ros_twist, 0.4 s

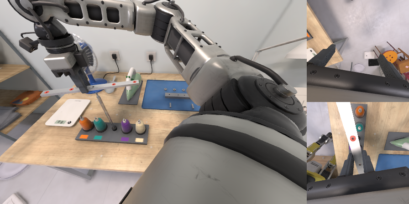R 455 -137 307, 0 0 -100, 78 -63 0, 21. L 400 366 396, 0 0 -100, 0 100 0, 110. Base. Head -51 45. Camera 91 -63 521, 44 -55 -71, -78 -63 0

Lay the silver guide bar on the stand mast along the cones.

right_twist: {linear: {x: 0.000, y: 0.000, z: -0.040}, angular: {x: 0.00, y: 0.00, z: 0.00}}
right_gripper: {position: 0.000}
left_twist: {linear: {x: 0.000, y: 0.000, z: 0.000}, angular: {x: 0.00, y: 0.00, z: 0.00}}
left_gripper: {position: 0.110}
cmd_vel: {linear: {x: 0.000, y: 0.000}, angular: {z: 0.000}}
head: {pan: 0.00, tilt: 0.00}
